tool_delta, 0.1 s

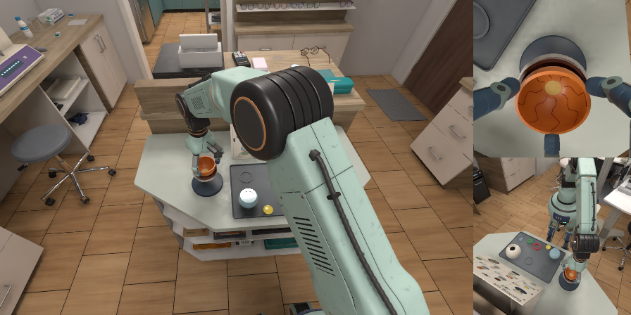R -114 589 482, 0 100 -1, -98 0 -22, 74, tips 0 -44 147, 40 23 146, -39 22 147. Base. Camera 718, 0 76 65, 100 0 0

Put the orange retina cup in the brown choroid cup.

R500500511500500500485t500504500i496497499m505497500
